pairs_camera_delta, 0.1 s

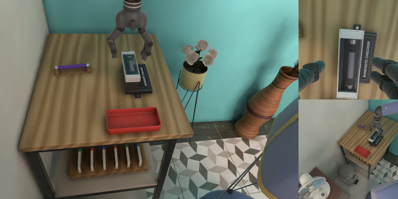R -76 -180 895, -10 72 69, 98 -5 20, 90, tips 0 -57 176, 15 55 178, -15 55 178. Base. Camera 616, 10 -72 -69

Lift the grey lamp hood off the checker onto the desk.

position x=+1 y=+7 z=+2 grip=-23 thumb thumb_x=+0 thumb_y=+12 thumb_z=+0 index index_x=+0 index_y=-12 index_z=+0 middle middle_x=+0 middle_y=-12 middle_z=+0
